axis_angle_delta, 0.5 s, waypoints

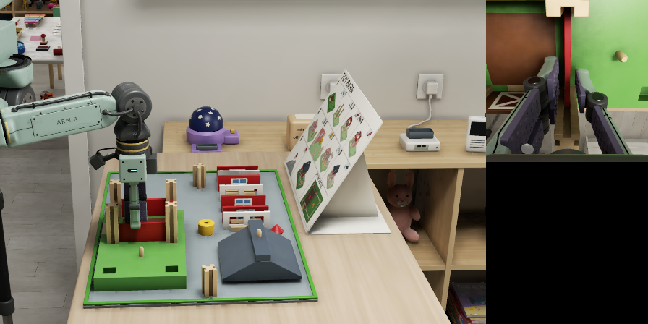R 577 -210 91, 0 0 -100, 21 -98 0, 17. Base. Camera 971 -1671 815, -11 92 -37, 99 13 2

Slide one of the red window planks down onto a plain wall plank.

position: 4.6 4.3 6.1
base: 0.0 0.0 0.0
